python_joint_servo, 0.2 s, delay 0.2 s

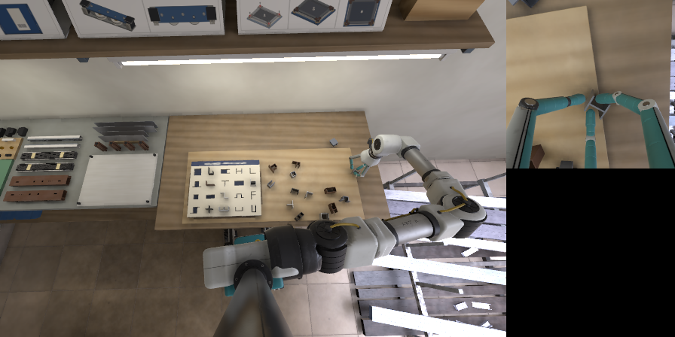R joints 52 91 -81 83 -86 61 -53, 362 -606 890, 0 0 -100, -71 -70 0, 19, tips 0 -16 199, 13 8 200, -14 8 200. Torso joints 476. Base. Camera 31 -21 1975, 36 -4 -93, -14 -99 -1
arm.servo_j([0.908, 1.581, -1.408, 1.452, -1.507, 1.071, -0.924])
arm.gripper.move(0.019)
arm.move_thumb(0.000, -0.016, 0.199)
arm.move_index(0.013, 0.008, 0.200)
arm.move_middle(-0.014, 0.008, 0.200)
torso.move(0.476)
base.move(0.000, 0.000, 0.000)

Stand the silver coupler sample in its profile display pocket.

arm.servo_j([0.900, 1.575, -1.413, 1.447, -1.507, 1.055, -0.923])
arm.gripper.move(0.015)
arm.move_thumb(0.000, -0.013, 0.199)
arm.move_index(0.010, 0.006, 0.199)
arm.move_middle(-0.011, 0.007, 0.200)
